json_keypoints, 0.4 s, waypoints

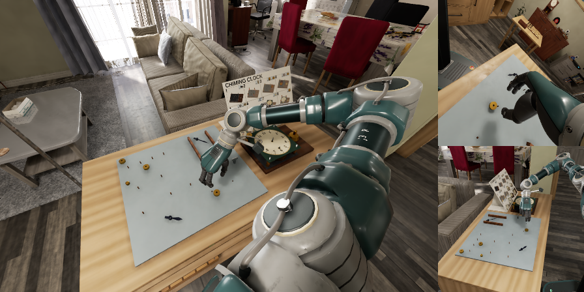R 325 -300 128, -1 0 -100, 15 99 0, 42, tips 15 18 124, 24 75 125, 6 76 125, -9 40 66, -21 39 59. Base. Head -49 47. Camera 104 -65 645, 45 -51 -73, -75 -66 0
{"arm": {"points": [326.1, -300.1, 247.7, 320.4, -330.6, 127.7, 329.4, -269.1, 127.8], "thumb": [14.9, 18.3, 124.2], "index": [24.0, 75.3, 125.2], "middle": [6.0, 75.5, 124.9], "ring": [-9.5, 40.2, 66.0], "little": [-20.9, 39.2, 59.5]}, "base": [0.0, 0.0, 0.000], "head": [-0.849, 0.822]}

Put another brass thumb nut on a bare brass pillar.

{"arm": {"points": [325.4, -301.1, 182.7, 319.9, -330.5, 62.4, 329.4, -269.2, 63.0], "thumb": [15.0, 18.1, 124.2], "little": [-21.5, 39.2, 58.9]}, "head": [-0.847, 0.822]}
